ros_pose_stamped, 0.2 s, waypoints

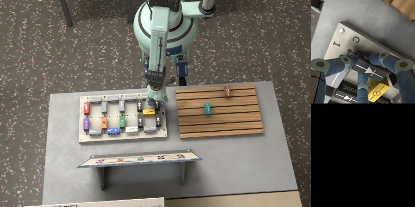R 354 -77 830, -1 0 -100, 100 1 -1, 22, tips 0 -19 145, 17 9 145, -17 9 145. Base. Camera 1230 -128 2478, -46 2 -89, 7 100 -1
pose: {position: {x: 0.3536, y: -0.0770, z: 0.8298}, orientation: {x: -0.705, y: -0.709, z: 0.002, w: 0.002}}
gripper: {position: 0.0223}
thumb: {thumb_x: 0.0000, thumb_y: -0.0194, thumb_z: 0.1453}
index: {index_x: 0.0171, index_y: 0.0090, index_z: 0.1451}
middle: {middle_x: -0.0166, middle_y: 0.0087, middle_z: 0.1454}
base: {forward: 0.0000, left: 0.0000, turn_left: 0.000}

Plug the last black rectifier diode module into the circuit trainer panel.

pose: {position: {x: 0.3569, y: -0.0773, z: 0.8159}, orientation: {x: -0.705, y: -0.709, z: 0.002, w: 0.003}}
gripper: {position: 0.0069}
thumb: {thumb_x: 0.0000, thumb_y: -0.0011, thumb_z: 0.1360}
index: {index_x: -0.0077, index_y: -0.0029, index_z: 0.1302}
middle: {middle_x: 0.0074, middle_y: -0.0041, middle_z: 0.1304}
